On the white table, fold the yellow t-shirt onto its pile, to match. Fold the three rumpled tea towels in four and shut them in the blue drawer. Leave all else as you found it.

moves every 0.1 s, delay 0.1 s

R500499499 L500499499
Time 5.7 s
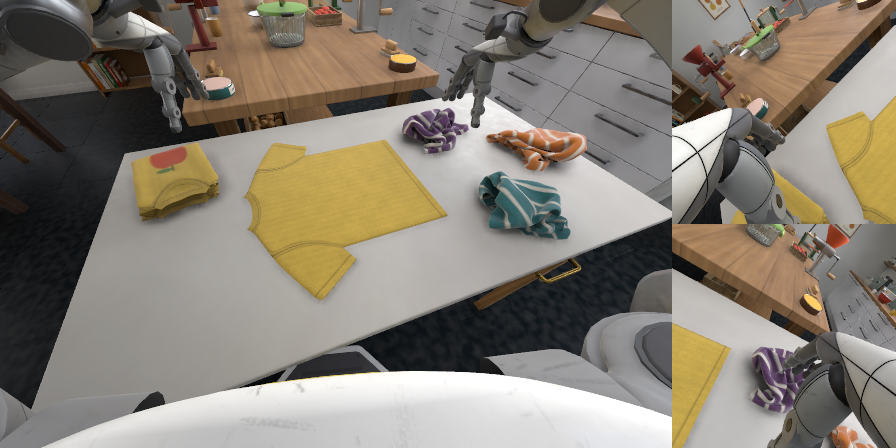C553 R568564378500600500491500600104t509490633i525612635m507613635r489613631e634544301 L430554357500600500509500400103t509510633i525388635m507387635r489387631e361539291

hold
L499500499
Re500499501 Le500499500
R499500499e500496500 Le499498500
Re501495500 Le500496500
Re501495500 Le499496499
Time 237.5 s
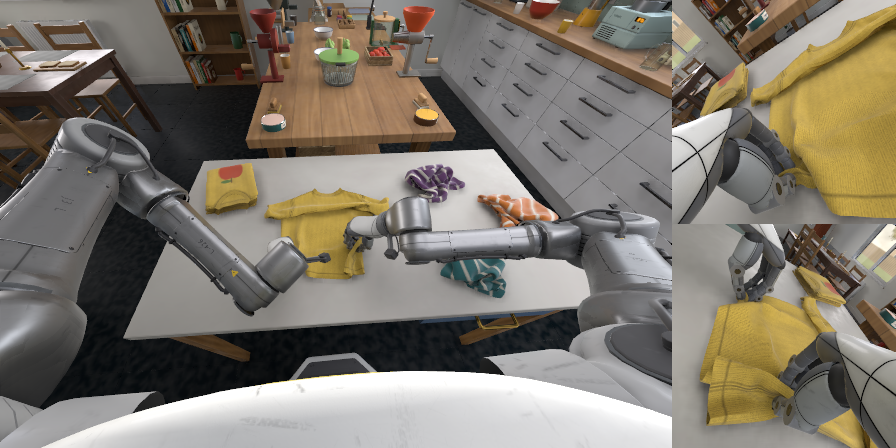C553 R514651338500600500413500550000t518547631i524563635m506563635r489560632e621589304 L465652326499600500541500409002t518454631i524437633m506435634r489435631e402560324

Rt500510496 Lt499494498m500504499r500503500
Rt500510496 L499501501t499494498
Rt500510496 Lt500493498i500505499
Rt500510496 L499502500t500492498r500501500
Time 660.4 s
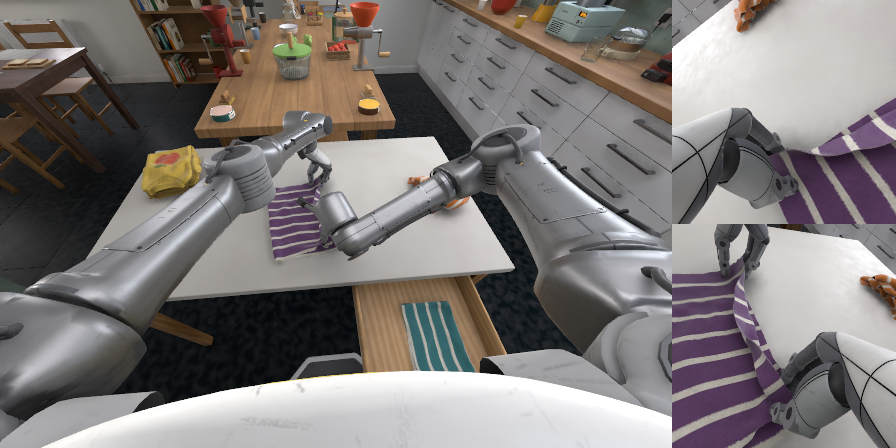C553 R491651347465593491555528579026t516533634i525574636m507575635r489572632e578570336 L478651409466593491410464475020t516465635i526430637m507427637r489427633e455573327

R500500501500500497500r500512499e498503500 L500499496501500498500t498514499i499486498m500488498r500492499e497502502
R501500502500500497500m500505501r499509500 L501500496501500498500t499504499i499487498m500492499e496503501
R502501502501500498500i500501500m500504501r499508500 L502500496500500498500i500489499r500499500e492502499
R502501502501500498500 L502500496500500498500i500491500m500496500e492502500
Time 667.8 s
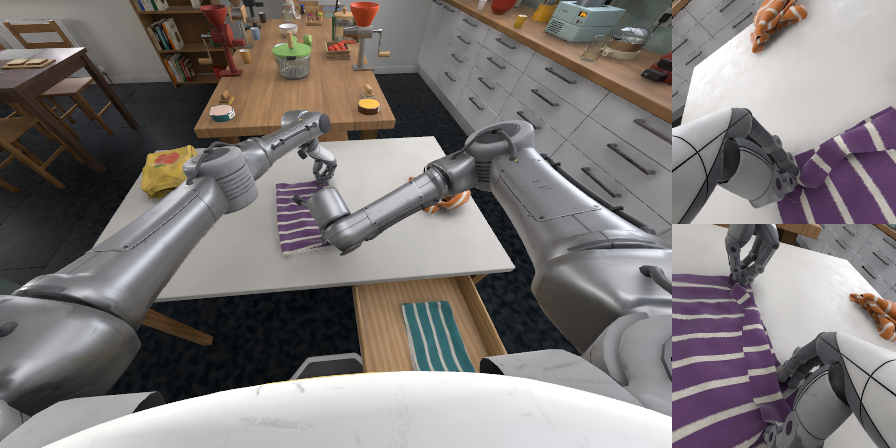C553 R494649351476597494557519580054t513516634i525586636m506586635r488587631e575568337 L484648410478597494406477474000t518454633i526444636m507448633r489448632e446574328

L494489494502500494500t501486494
L495488495502500494500t501487495
L494489496501500495500t501487494m499503499
L495490497501500495500t501487494
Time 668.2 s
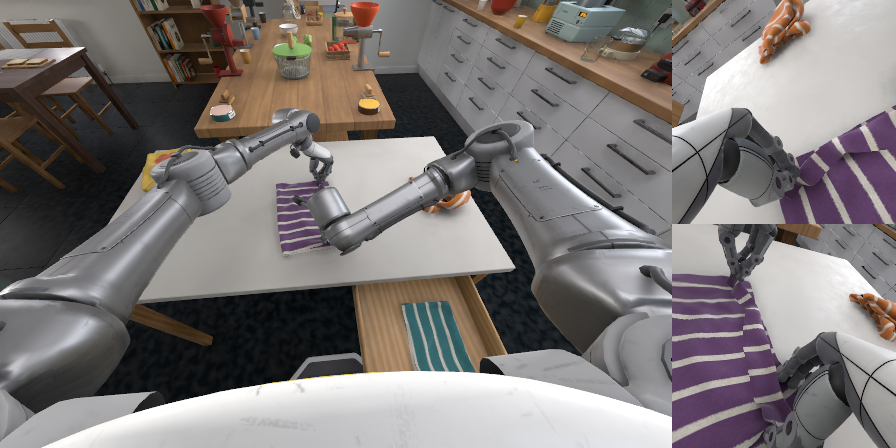C553 R494649351476597494557519580054t513516634i525586636m506586635r488587631e575568337 L482644409486599497405486474000t518452632i526445636m506448633r489448632e430575327

L497492497501500496500t501487494m500503499
Lt501487495i496511495r500497500
Lt501487495
Lt501487495
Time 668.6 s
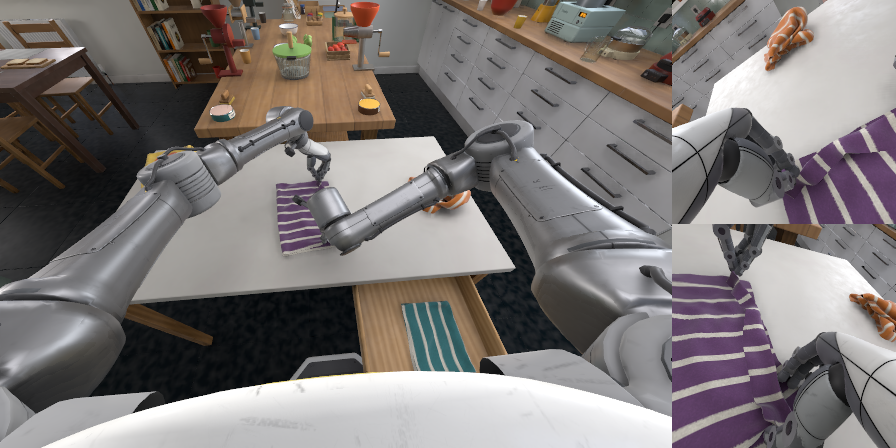C553 R494649351476597494557519580054t513516634i525586636m506586635r488587631e575568337 L481642409490599498404490474000t518452632i526445636m506448633r489447632e426576327

R500498499t500502500i500497500m500498500r500498500 Lt500493497i497509497m500501500
R498496498502501497500t501505500i500495500m500495500r500495500 Lt500502500i499503499m500498501
R497493496504502495500i500495500 Lt499504500i499503499
R495491495505503492500t501504500i500496500m500496500r500495500 Li500502499
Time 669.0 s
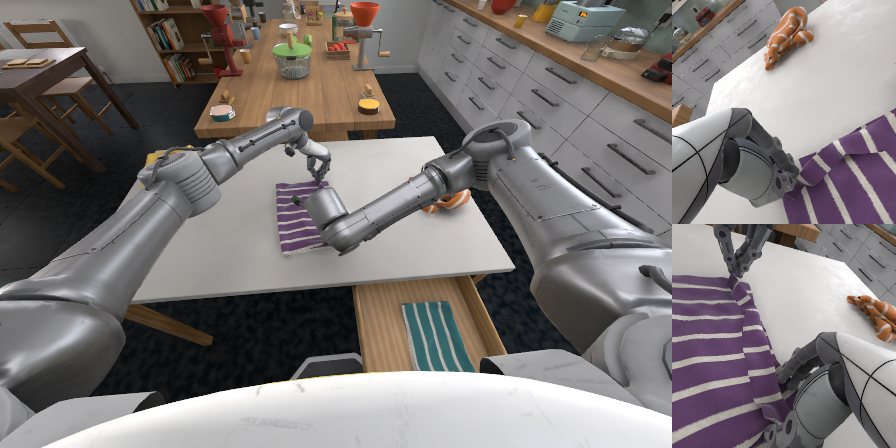C553 R493648351479598497559515580047t513519634i525582636m506582635r488583631e572568338 L481642409490599498404490474000t518454633i525445636m506448634r489445632e426576327

R494490494506503491500t500505500i500496500m500499500r500494500
R494491495506503490500t501513498i500492499m500497499r500494500
R494493495506503490500t500500501i500498500m500498500r500499500
R494496495507504490500t500500501i500497500m500496500r500498500
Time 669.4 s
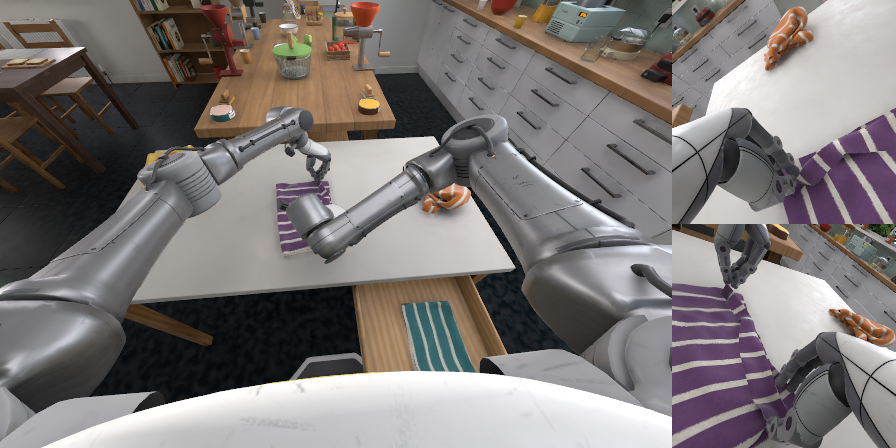C553 R492645349493600506563500578033t515528633i525575635m506579635r488577631e561567339 L481642409490599498404490474000t518456632i526445635m506447634r489445632e427576327

R494498495507504490500t500500501i500498501m500496501r500497500
R493500495506503490500i500497500m500496500e467500499
R493501495506503490500t501506499i500497500m500499500e463493499
R493502495507504490500t500501500i500500499m500498500e461489498 Li499502499
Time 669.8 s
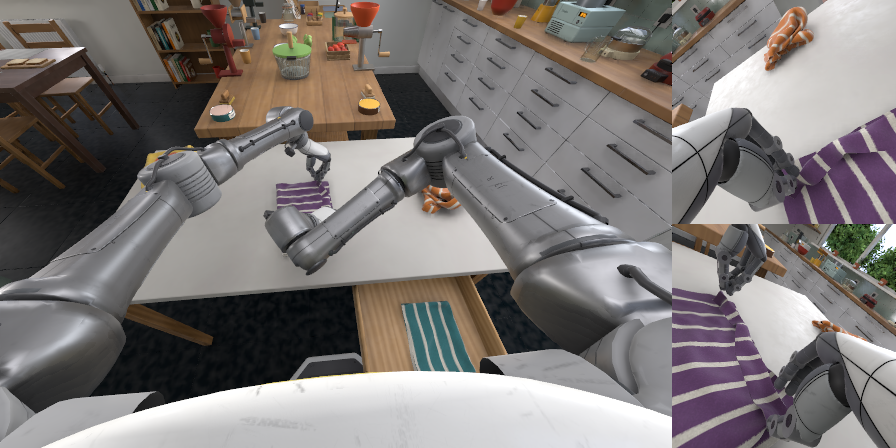C553 R490645348508598516566483573030t515528634i525573636m506575635r488574631e547566339 L481642409490599498404490474000t518456632i526445635m506447634r489445632e427576327

R494502496507504490500e461489496 Lt500499500
R495503497506503490500i500501500e463492494
R497504498505503492500e472498494
R500505499503502496500
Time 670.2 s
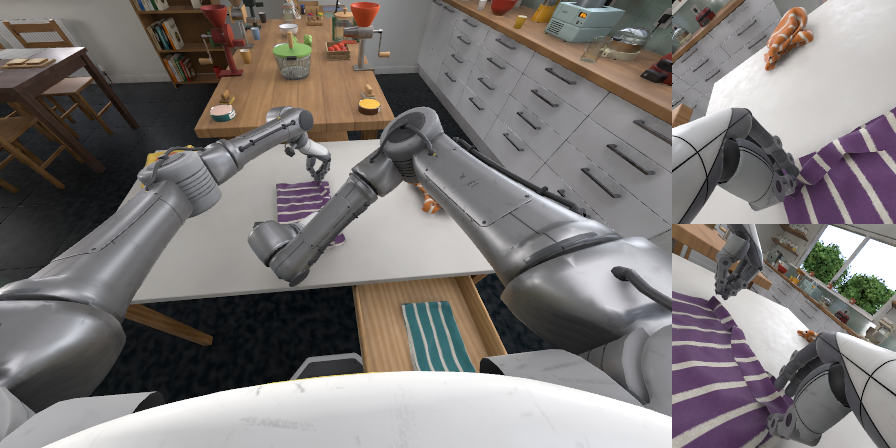C553 R488646347523594524566467568030t515528634i525574635m506574635r488574631e532563337 L482642409490599498404490474000t518455632i525445635m506447634r489445632e427576327

R501505499
R502506500
R502504500
hold
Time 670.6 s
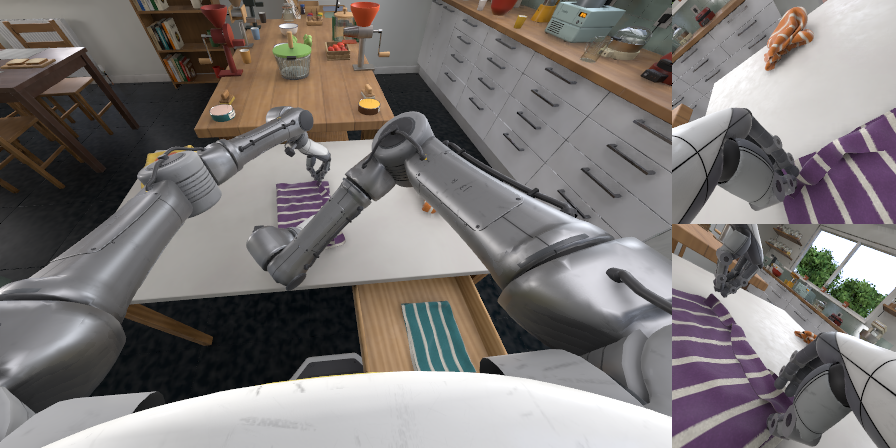C553 R488649348524594524566466567030t515528634i525574635m506574635r488574631e531565337 L481642409490599498404490474000t518455632i525445635m506446634r489445632e427576327

hold
R501500499500499500500
R502501501
R503501502500498500500
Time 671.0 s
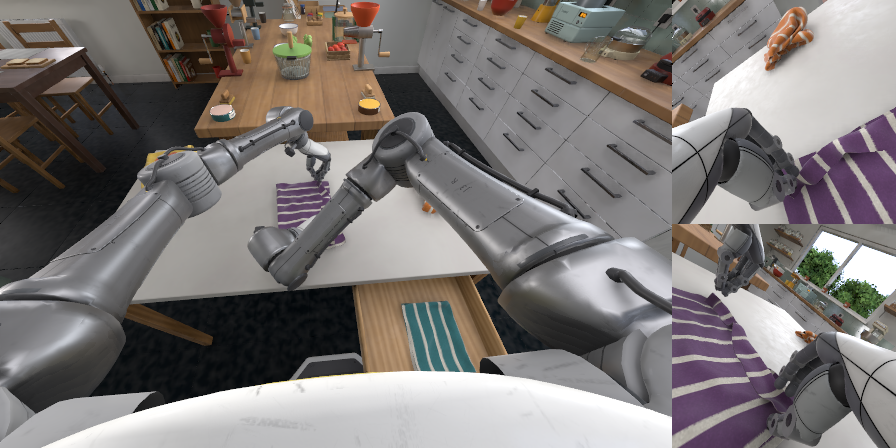C553 R489649348524594525565466567030t515528634i525574635m506574635r488574631e531565337 L482642409490599498404490474000t518455632i525445635m506446634r489445632e427576327

R503501502500497500500
R503500502
R503499503
R504499503
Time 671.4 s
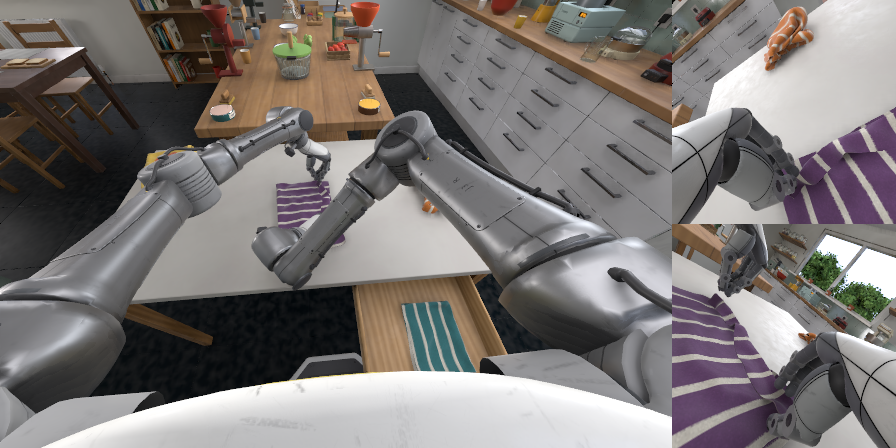C553 R490650349523594525564466569030t515528634i525574635m506574635r488574631e533564337 L481642409490599498404490474000t518455632i525445635m506446634r489445632e427576327

R504499503
R504499502
R504499502
R504499502
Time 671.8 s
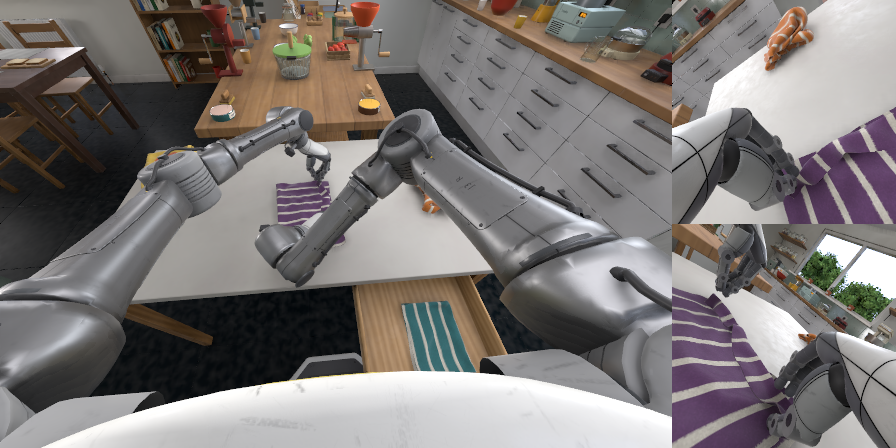C553 R491650351523594525564466569030t515528634i525574635m506574635r488574631e534564338 L481642409490599498404490474000t518455632i525445635m506446634r489445632e427576327

R504499502
R503499501 Lt500499500i499503499
R502499500
hold
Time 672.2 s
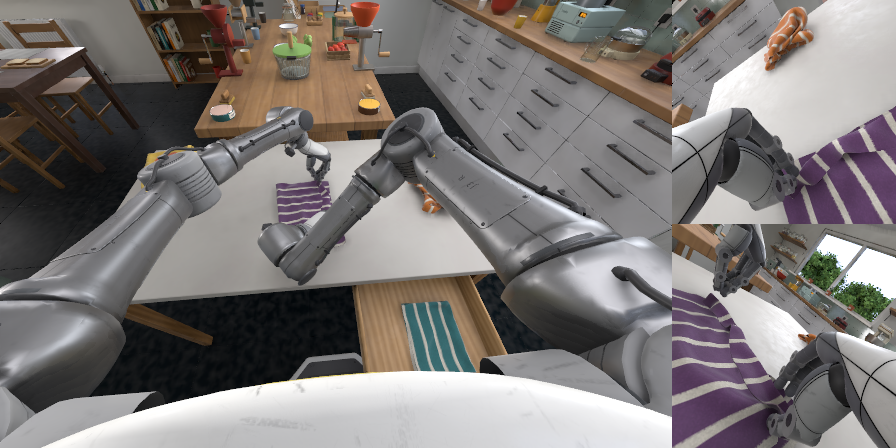C553 R493650352523594525564466569030t515528634i525574635m506574635r488574631e535564338 L481642409490599498404490474000t518455633i525445635m506446634r489445632e427576327

Lt500499500
Li499502499
hold
R501499500t500499500i500501500m500501500r500501500
R502499500499500501500t499496500i500504500m500504500r500504500
R503499501498500501500
R504500502497500502500
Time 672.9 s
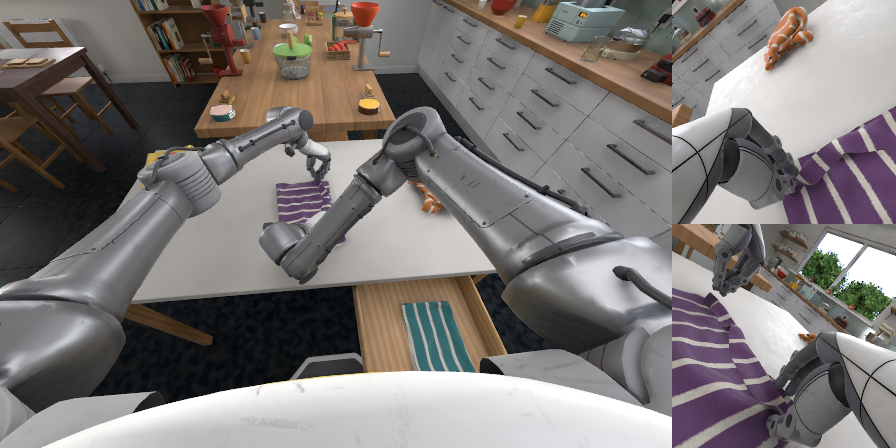C553 R493650352522594524564467570034t514526635i525576635m506576635r488577631e536563338 L482642409490599498404490474000t518455633i525444635m507446634r489445632e427576327

R504499503497500503500
R505499503497500503500
R506499503497500503500
R506500503496500504500
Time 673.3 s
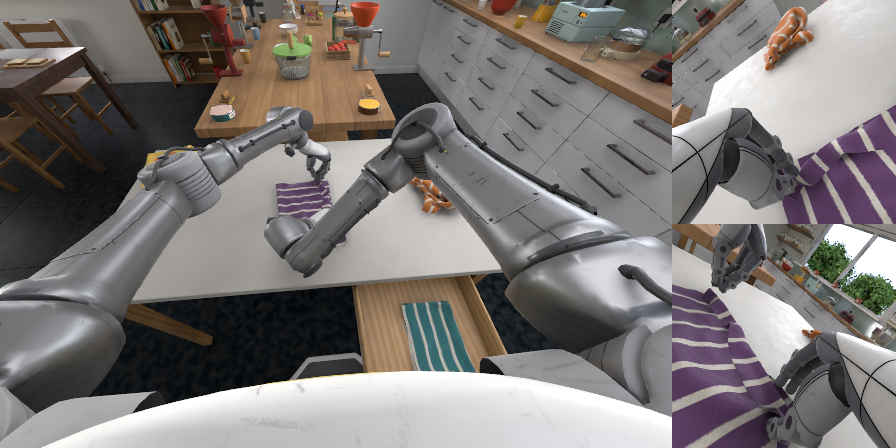C553 R495650354518596519565473571038t514524635i525578635m506578635r488578631e541562339 L481642409490599498404490474000t518455633i525444635m507446634r489445632e427576327

R505500503496500504500
R505499503496500503500
R505499503497500503500
R505499503497500503500
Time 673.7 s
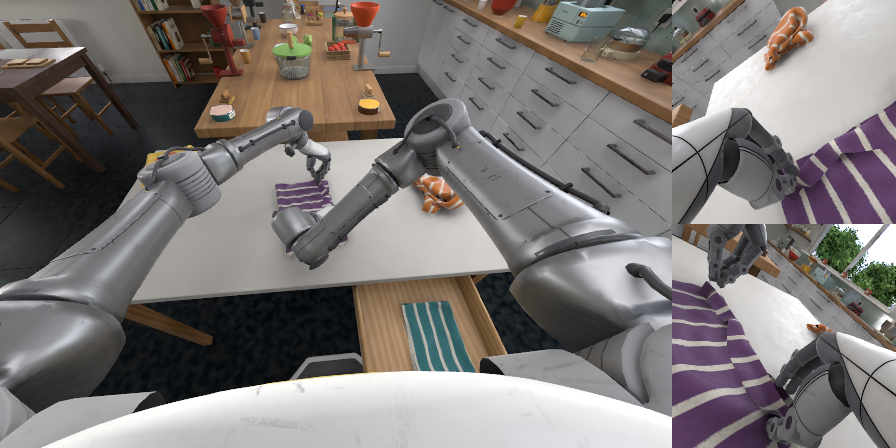C553 R496650355514598514566480572038t514524635i525578635m506578635r488578631e546561340 L481642409490599498404490474000t518455633i525444635m507446634r489445632e427576327

R505499503497500503500e508496501
hold
R502499501499500502500
hold
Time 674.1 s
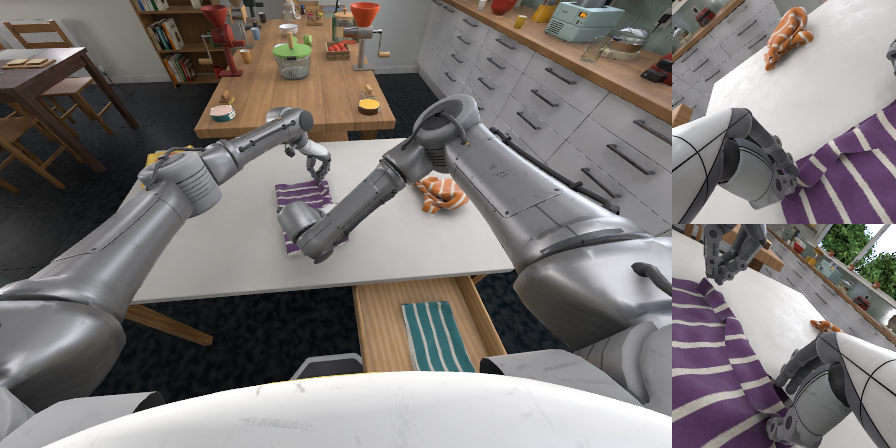C553 R498650356510599511567485573038t514524635i525578635m506578635r488578631e550559341 L481642409490599498404490474000t518455633i525444635m507446634r489445632e427576327

hold
hold
R499492498 Lt500501500i500501500r500498500
R498484497 Lt499505501i500496501m500495501r500494500
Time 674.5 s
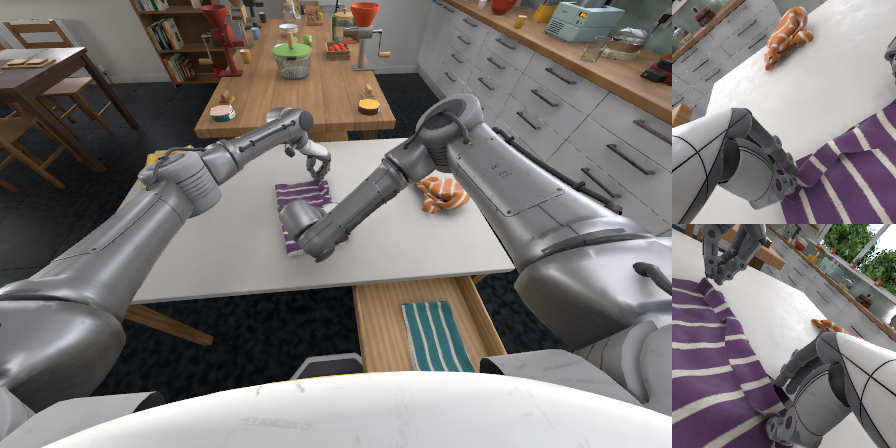C553 R498650356509599510567486573038t514524635i525578635m506578635r488578631e550559341 L481642409490599498404490474000t518455633i525444635m507446634r489445632e427576327

R497479497500499500500 Lt498509501i501491500m500491500r500492499
R499477495499498500500 Lt498509501i501489501m500489501r500491500
R504479493499494500500 L500498497i500493500
R509483491499489500500e515481501 L500498496t500502501
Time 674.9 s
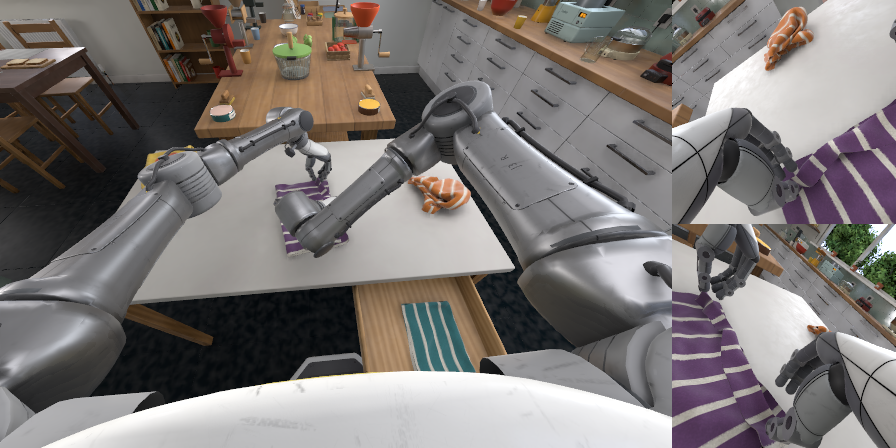C553 R497641354509599510564487576038t514524635i525578635m506578635r488578631e553553341 L482642409490599498404490474013t516465634i526434636m507435635r489435631e427576327

R516486488499487500500 L500498494501501499500
R521488485498487501500 L501498493r500499500
R525489484498487501500 L500498492500501499500
R529490484498487500500 L500499491
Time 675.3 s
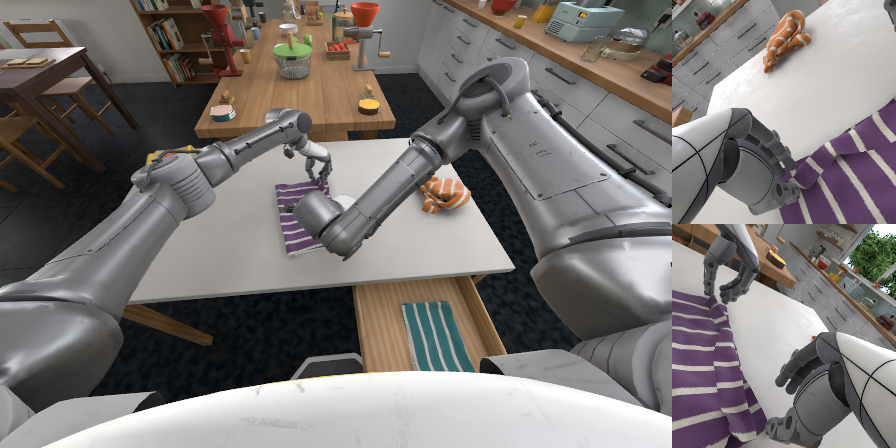C553 R504636350506599510550489586038t514524635i525578635m506578635r488578631e561547341 L482642407491600499404491475014t516465635i525434636m507435636r489434632e424577326

R531491486498486500500e538485493 L500499490500500499500
R531491489499486501500t500499500m500501500r500501500e543483491 L500498489
R530491493499487501500i500501500 L500498488500501498500
R528491497499487500500 L500498487
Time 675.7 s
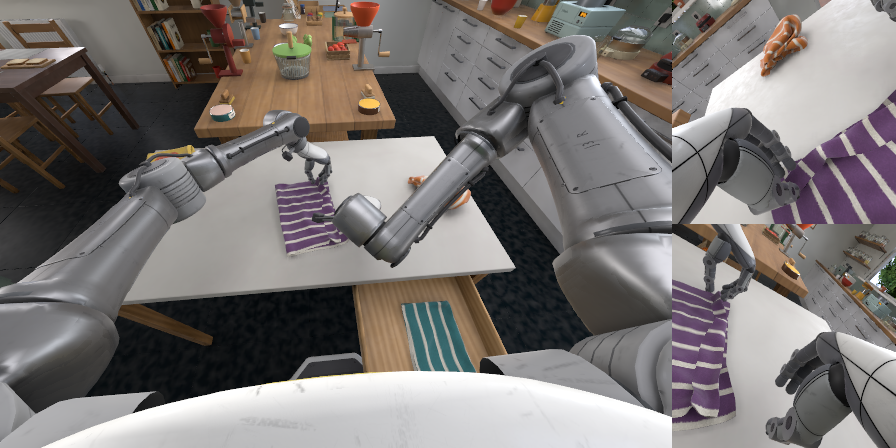C553 R518631345503600509529491595039t514523634i525578635m506578635r488579631e582539337 L482641403492600499403492475014t516465635i525434636m507435636r489434632e417578324

R527492499499487500500 L500498485500501498500
R526492501499487500500e540482481 L500498483501502497500
R526493502500487500500e525464482 L500497479501502497500
R526492502500487500500e519458481 L499498476500502497500
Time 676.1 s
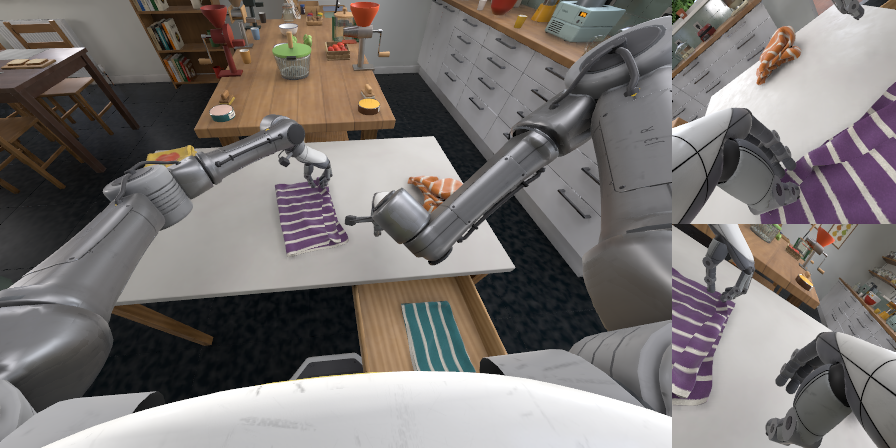C553 R529628345501600509509491599039t514523635i525579635m506578635r488579631e597529330 L482641396496600500403496478014t516465635i525434636m507435636r489434632e409581321

R524492501499488500500e531476477 L498497476500502497500
R523494501499489500500e542497473 L499498478500501497500
R519496501500491500500e537504476 L501498482500501498500
R514497500500494501500e526504481 L500499487
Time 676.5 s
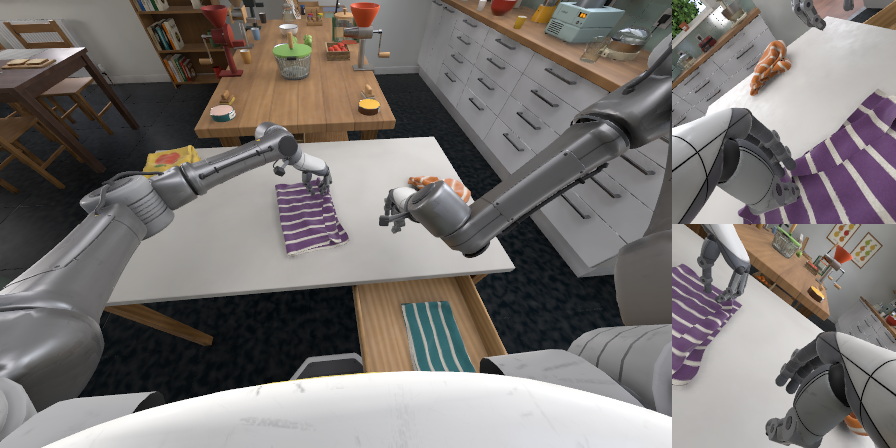C553 R539626346500600508494492600039t514523635i525579635m506579635r488579631e608524322 L482640388499600501402499479014t516465635i525434636m507435636r489434632e402583318

R506497500e513502490 L499499493
R501499500500499500500 L498499497
hold
hold
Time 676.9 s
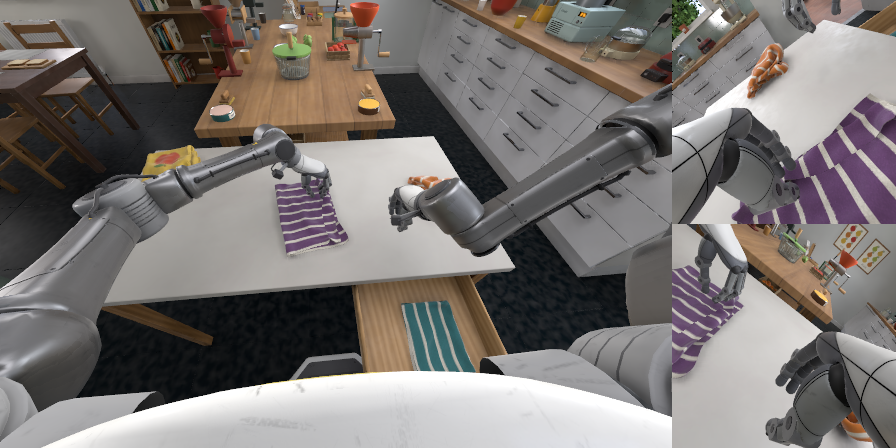C553 R541626346500600508490492599039t514523635i525579635m506579635r488579631e615525317 L482640386499600501402500480014t516465635i525434636m507435636r489434632e400583317

R495499500500497500500t500499500i500501500m500501500r500501500 L499499503m500499500
R490500501500493500500t499496500i500504500m500504500r500504500e500505502 L498498508t499504500i500496500m500496500r500496500
R485501503500489499500t499492500i500507500m500508500r500508500e500509503 L497498514t499507500i500493500m500492500r500493500
R482502504499486499500t498490500i500510500m500510500r500510500e502512502 L497498517500499499500t498510500i500490500m500490500r500490500
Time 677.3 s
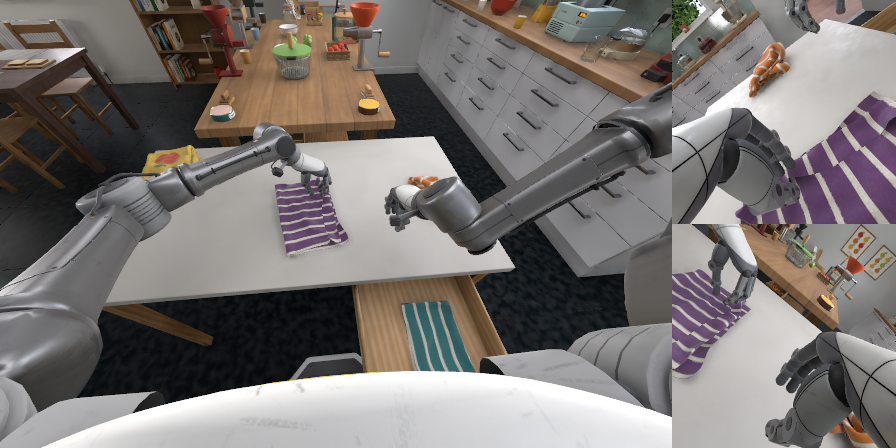C553 R537626347500600508480492598047t513519635i525583635m506583635r488583631e615527317 L481640389499600500402500480021t515468635i525431636m507431636r489430632e402583318

R481502504499485500500t498489499i500511500m500511500r500511500e501511502 L496499517t498511500i500489500m500489500r500489500
R481502505499484500500e496505504 L495499517t498511500i500489500m500489500r500489500
R480503504499484500500 L496498516t498511499i500489500m500489500r500489500
R480502503499484500500 L497498515500499500500t498511499i500489500m500489500r500489500
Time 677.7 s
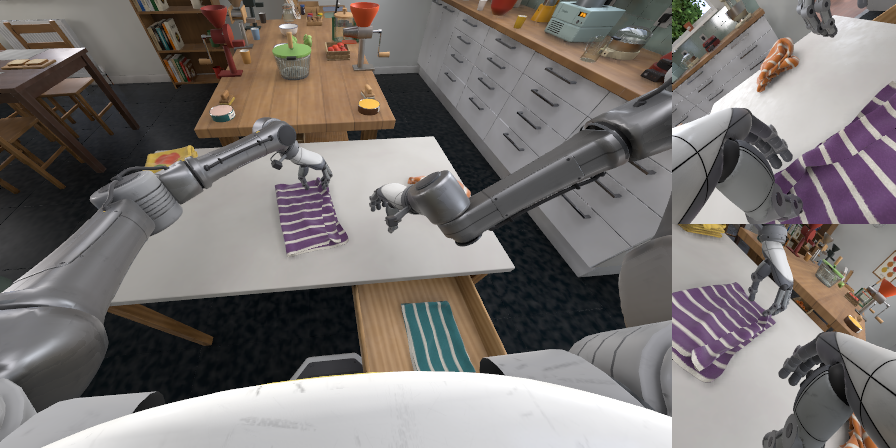C553 R529628350499600505458495591068t512509634i525593636m506593635r488594631e613529319 L480640397500600500402500479048t513481635i525417636m507416636r489416632e408581321

R481503503499485500500 L496499514t498511499i500489499m500489499r500489500
R482503503499485500500 L497498513t499509500i500491500m500491500r500491500
R483503503499484500500 L497498512501499500500
R483503502499484499500 L497499510i500498500m500498500
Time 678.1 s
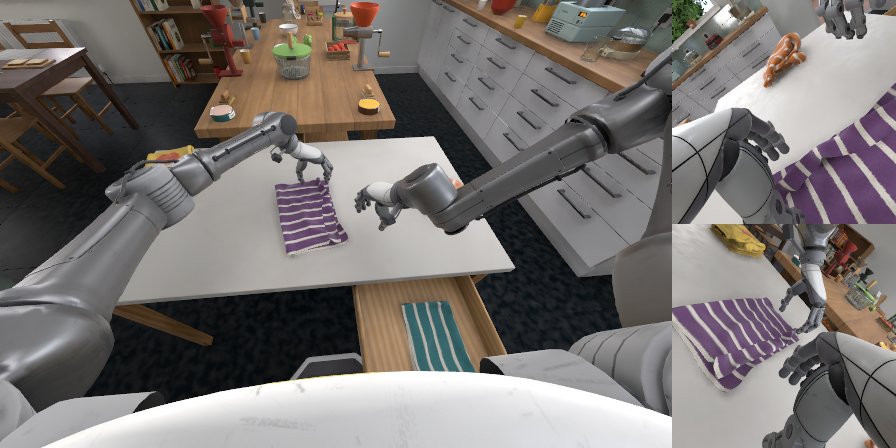C553 R522629351499600504441496581069t512509634i525593635m506593635r488594631e611529321 L479640403501600499402501478070t512492634i525405636m507405635r489405632e412580323

R483504501499485499500 L497499509
R483504501499485500500 L498498507500499500500
R483504501499485500500e483498510 L498498505
R484504501499485500500t500499500i500501500m500501500r500501500 L498499503500499500500
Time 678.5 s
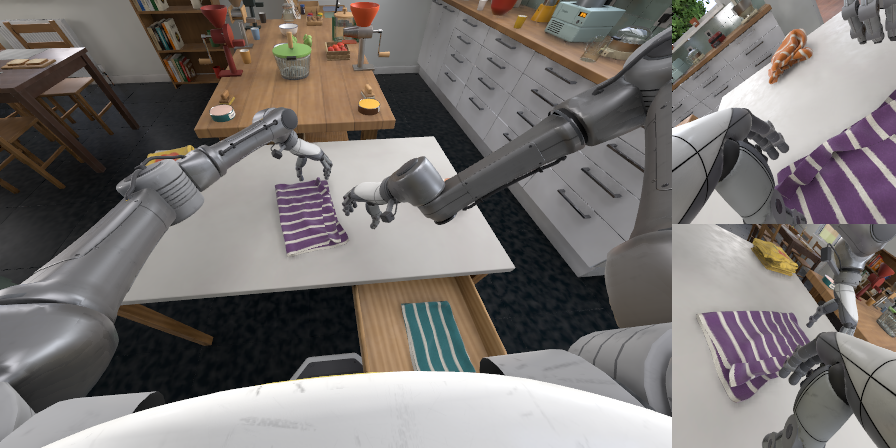C553 R514632352500600502422499562069t512509634i525593635m506593635r488594631e603528325 L478640407501600499403501477073t511494634i525405635m507404635r489404632e417578324

R484504500499485500500t499496500i500504500m500504500r500505500 L499499501
R485504499499484500500t499494500i500506500m500506500r500506500 L499499500
R485505498500484500500 L500499499
R485506498500485500500 L500500498
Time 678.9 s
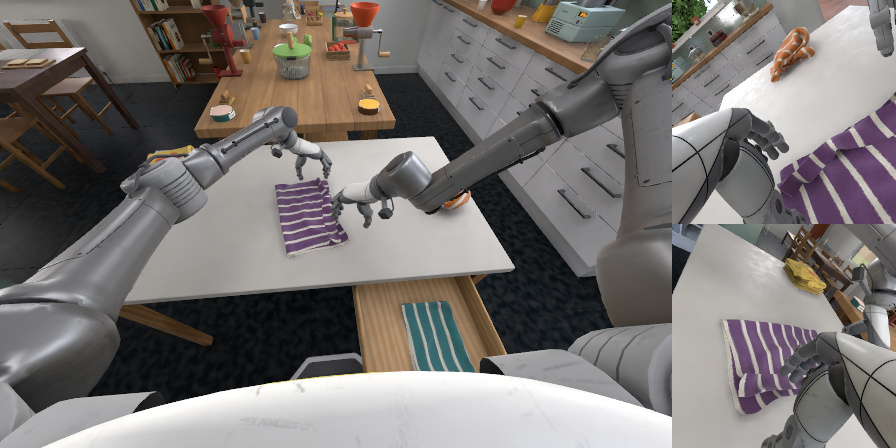C553 R508634352500600500409500542079t511504634i525599636m506599635r488599631e597528329 L478640408501600499403501476073t511494634i525405635m507404635r489404632e419578325

R486506498500485500500 L499501498
R486506499500485500500 L499501498500499500500
R486506499500485500500 L499502498
R487507499500485500500 L499502498
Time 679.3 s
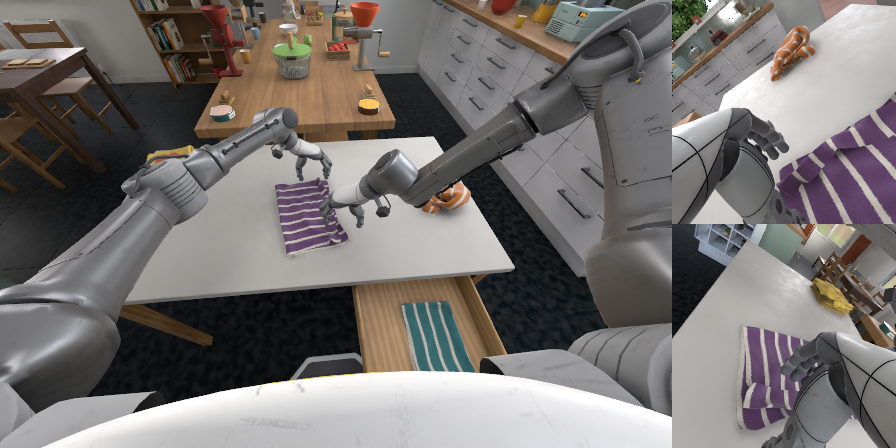C553 R502637352500600500402500521080t511503634i525599636m506599635r488600631e590529332 L477641408501600499403501475073t511494634i525405635m507404635r489404632e419579325

R487507498500484500500 L500502498
R487507498500484500500 L500503498
R487507499500485500500 L500504498
R488508499500485500500 L500503498
